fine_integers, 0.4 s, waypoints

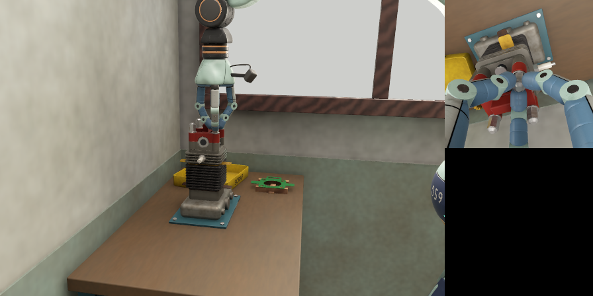R 560 -138 233, -1 -1 -100, 86 52 -1, 8, tips 0 -12 146, 10 6 146, -10 6 146. Base. Camera 520 792 411, 2 -97 -25, -100 -3 1
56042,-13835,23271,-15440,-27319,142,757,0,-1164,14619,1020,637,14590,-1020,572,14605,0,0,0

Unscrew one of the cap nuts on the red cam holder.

55995,-13782,23354,-1555,-31299,149,0,0,523,13667,-977,-553,13172,951,-598,13186,5,-1,0
